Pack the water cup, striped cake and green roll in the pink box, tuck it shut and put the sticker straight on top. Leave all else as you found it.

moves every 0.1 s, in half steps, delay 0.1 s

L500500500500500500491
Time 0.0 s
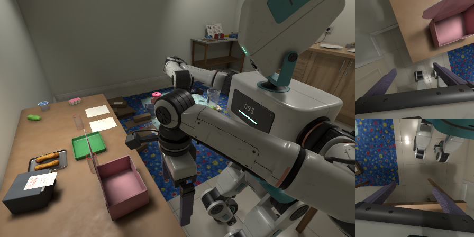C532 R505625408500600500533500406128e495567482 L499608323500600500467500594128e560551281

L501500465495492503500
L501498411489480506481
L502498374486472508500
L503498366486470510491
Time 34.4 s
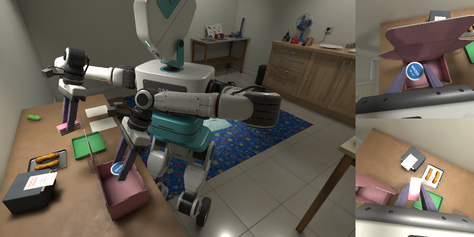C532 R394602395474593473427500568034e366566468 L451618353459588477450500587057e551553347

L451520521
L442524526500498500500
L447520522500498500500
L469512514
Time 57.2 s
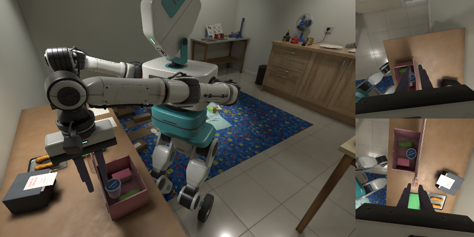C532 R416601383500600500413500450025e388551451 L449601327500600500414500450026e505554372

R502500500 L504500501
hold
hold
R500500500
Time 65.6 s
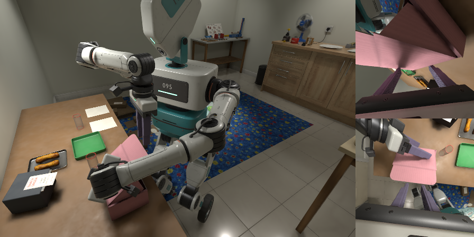C532 R469603377497600499451499587042e416543429 L433632365462565566474561425095e524580355

R506552503488500520500
R517550509479500537500
R515548509473500546500
R509548506471500547500
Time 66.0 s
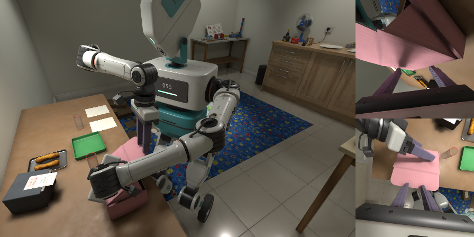C532 R471613377481598490450500586042e423541426 L433632365462565566474561425095e524580355

R500552500475500544500
R489556492481500535500
R475556483488500518500
R463552481
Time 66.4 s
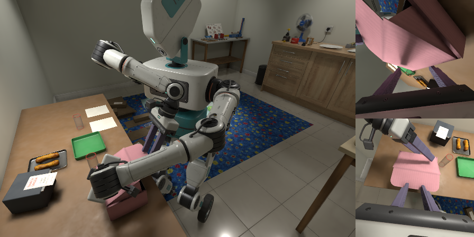C532 R471625377455585474450499586042e437541422 L433632365462565566473560425096e524580355

R456538475501500496500
R454524475503500494503
R469510482
R489504494500500498500
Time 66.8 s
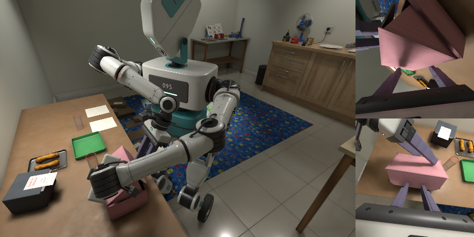C532 R462632372456586475450500587042e430544422 L433632365462565566473560425095e525580355

hold
hold
hold
hold
R502502500 L505506505485510501497
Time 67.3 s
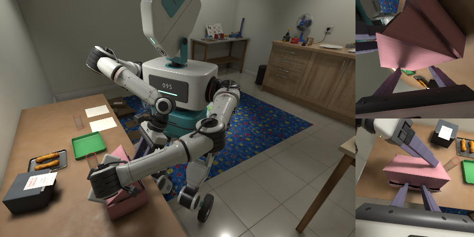C532 R461632372457587475450500587045e430544422 L433632365462565566474561425095e525580355

R506502503 L509512506471518503500
R517494509 L509514504465518501496
R528482515 L507514503468516498497
R531474518 L504514503469514494500
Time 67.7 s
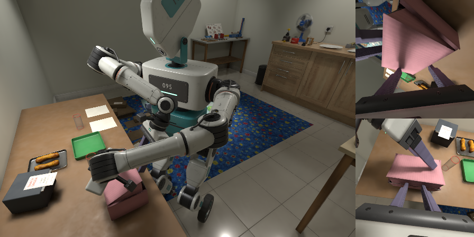C532 R464631373457586475450500587045e431544422 L434634366468577555464544418090e526576355

R526468515 L502512502469512490500
R517462509 L502510500470510488500
R513460507 L502512500470508488497
R511458506 L502512500470508486500
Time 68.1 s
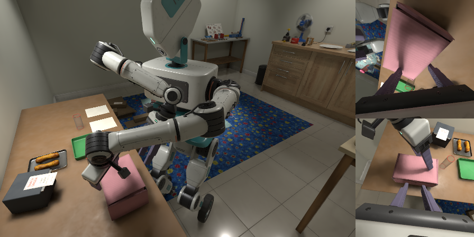C532 R469623376457586475450500587045e434541423 L435637366478590538460527413087e523568357

R509460506 L500508500472506486500
R506476503 L500504500481504492500
hold
hold
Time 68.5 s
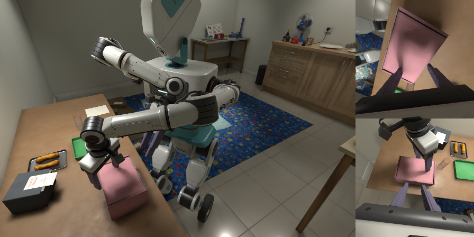C532 R471617377457586475450500587045e435537425 L435637366487596523458515411087e517562361

hold
L499480496506500503500
L498450489511498506500
R500500500 L497422485508502510500
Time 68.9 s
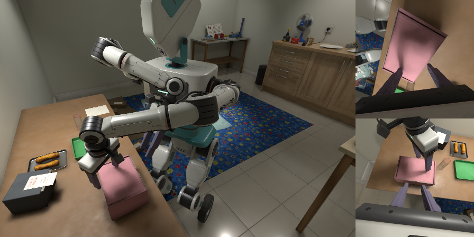C532 R471617377457586475450500587045e435537425 L435634365485595526458518411087e518562361

L493416484499510514481
L463446493487526536500
L431484501478544561463
L417504506468552569500
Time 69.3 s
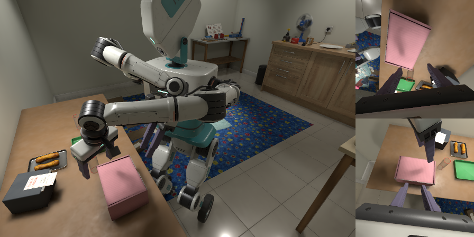C532 R471617377457586475450500587045e435537425 L429621363469592525443503418087e522558359

L413504506460550570460
L413500508452548568474e528540483
L417500506446542567489e517540487
L420500505441536564500e503538493
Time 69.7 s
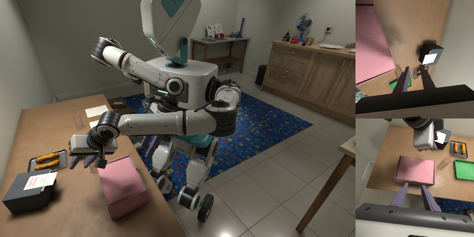C532 R471617377457586475450500587045e434537425 L408621365430570515432441457030e530568354

L428500504442530556500e492530498
L456500508465518536500
L485500505
hold
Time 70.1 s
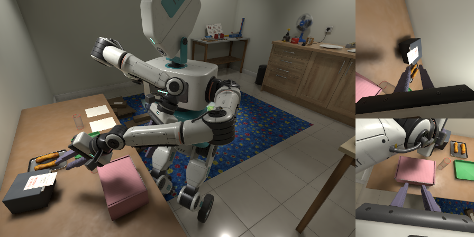C532 R471617377457586475450500587045e435537425 L398621366415552509447416486030e529572354

hold
L500502500500500500500
hold
L494516497500500500503
L483540495
L471554492
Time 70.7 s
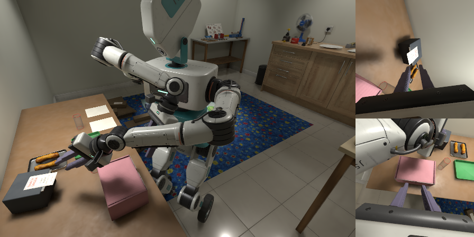C532 R471617377457586475450500587045e435537425 L397623365415552509448416486030e528576354

L465554491
L465540491
L463522491
L463508489
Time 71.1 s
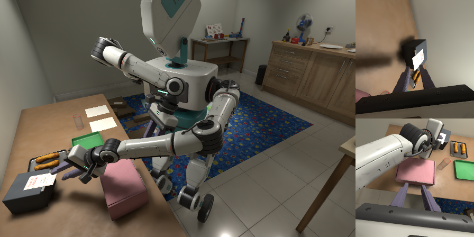C532 R471617377457586475450500587045e435537425 L390633363415552510447416486033e520585358

L469502490
L479500494
hold
hold
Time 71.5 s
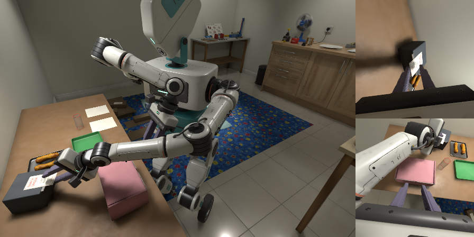C532 R471617377457586475450500587045e435537425 L384634362415552510447416486033e515588360

L500498500500500500467
hold
L500500500
hold
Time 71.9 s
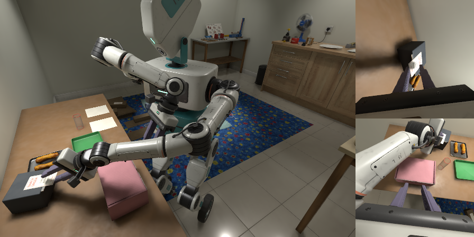C532 R471617377457586475450500587045e435537425 L384634362415552510447416486033e515588360

hold
R498500500
hold
hold
R523480541 L494494499
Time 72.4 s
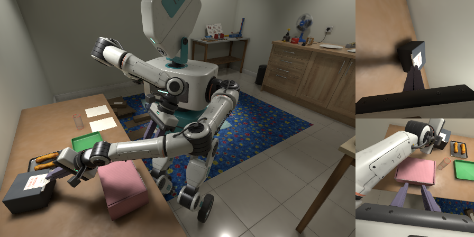C532 R471617377457586475450500587045e434537425 L384633362415552510448416486000e516587360

R544464576 L490484498
R532474557 L486472497
R510492520 L486472497
L485470493
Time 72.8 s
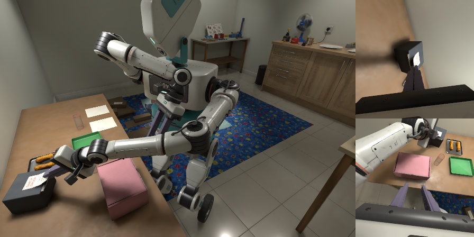C532 R477612387457586474450501586045e437533427 L383630362415552510447416486000e514586361

L487464495
L492450498
L498440498
L516438499500498500500
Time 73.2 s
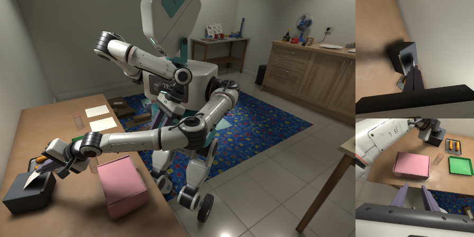C532 R477612388457586475450500587045e437533427 L380622361415552510447416486000e512582362

L539446499500496498500
L572470498501494494500
L601494495504490491500e586442466
L615506494504488491500e601442471
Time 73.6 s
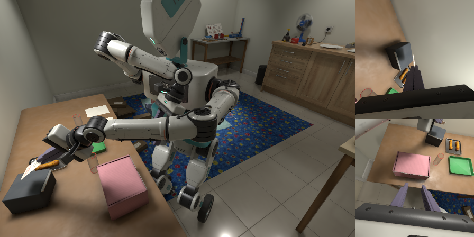C532 R477612388457587475450500587045e437533427 L391611360416554506446418483000e526568356

L621510495504490491500e602450479
L623510495504490491500e605462486
L623510495504488489500e607472492
L623510495504488489500e606480500
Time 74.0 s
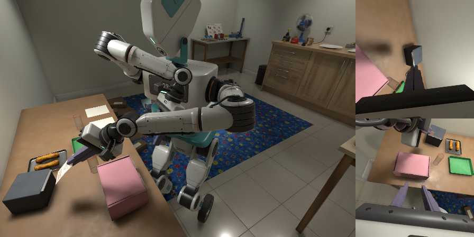C532 R477612388457587475450500587045e437533427 L414612359419558501443421477000e543561352

L615510496504488491500e601488505
L572506498
L525504499
hold
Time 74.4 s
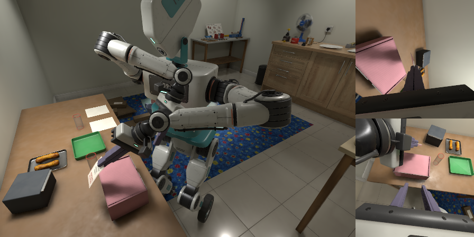C532 R477612388457586475450500587045e437533427 L437613358422563496441425471000e563558353

L498502500500500498500
hold
B499500501
L500500500 B491500507
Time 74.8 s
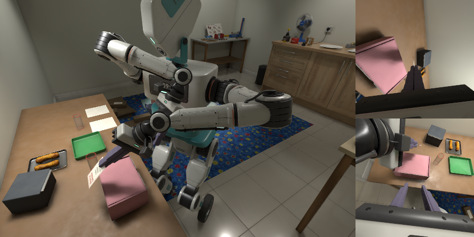C532 R477612388457586475450500587045e437533427 L437614358423563496440425470000e563558353

B478500516
B469499522
B472499519
B485500510
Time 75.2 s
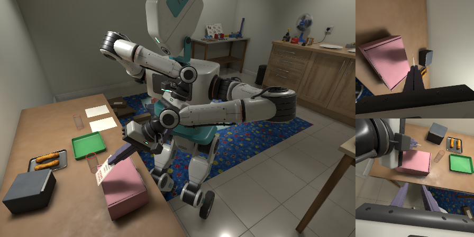C532 R486612395458586473446500584045e445533433 L448613363423563492442425468000e575558366

hold
hold
hold
hold
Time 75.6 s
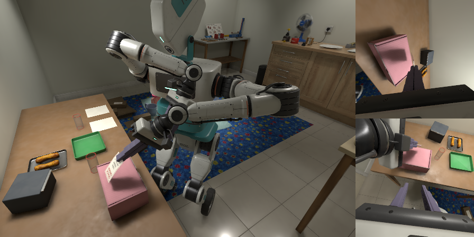C532 R487612396458586472445500583045e446533433 L449614364423564492442426467000e575558367

hold
hold
R471498505500478488495 L500530502
R441498511501454476491 L499556504
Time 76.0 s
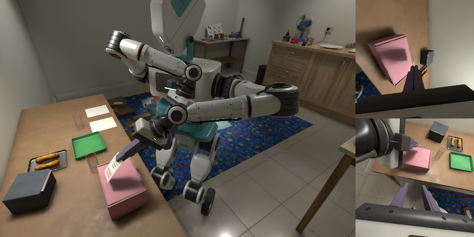C532 R487612396458586472445500583045e445533433 L449614364423564492442426467000e575558367

R425506520505446473500 L499556506
R424512524512446478487 L507538505
R419516509521452486500 L515528505
R407520484528458493500 L515528509
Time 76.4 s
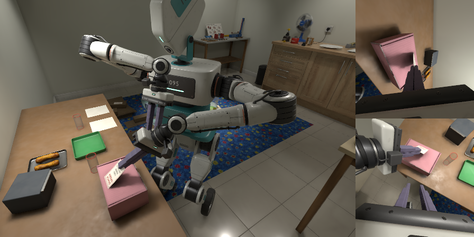C532 R473613400487593466419510558032e411540445 L450624365423563491442425467000e575563365

R402520459529466497500 L513528509
R403518441529474499500 L511528506
R409514432527480499500 L509524504
R416512429522484500500 L506520503502500500510
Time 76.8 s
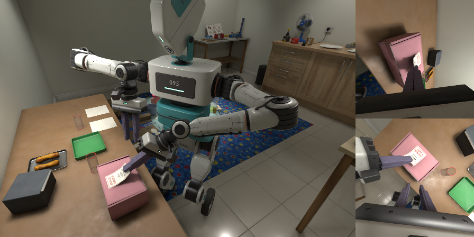C532 R450617390499599487406503534032e396555450 L453631367423563491442425467000e577569365

R424508430516488501500 L502510500e494498501
R435506437514490501500 L498500498e494490501
R459504459508494502500 L496494497
L498498500
